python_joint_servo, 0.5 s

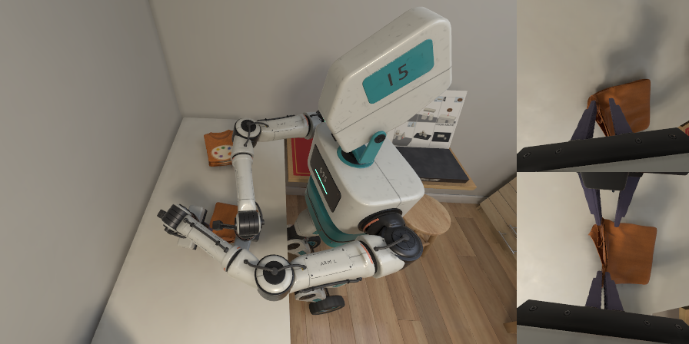R joints 99 -6 -102 81 -83 93 109, 411 41 854, 6 -25 -97, -40 -89 20, 6. L joints 88 6 -89 52 104 -88 -158, 535 -7 851, -19 -22 -96, -37 -89 28, 30. Torso joints 290. Base. Camera 434 403 1675, -13 -63 -77, -98 19 1
right.servo_j([1.732, -0.110, -1.778, 1.418, -1.456, 1.621, 1.905])
right.gripper.move(0.006)
left.servo_j([1.532, 0.098, -1.549, 0.899, 1.822, -1.532, -2.755])
left.gripper.move(0.030)
torso.move(0.290)
base.move(0.000, 0.000, 0.000)

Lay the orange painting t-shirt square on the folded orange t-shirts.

right.gripper.move(0.007)
left.servo_j([1.472, 0.149, -1.480, 0.854, 1.884, -1.523, -2.859])
left.gripper.move(0.054)
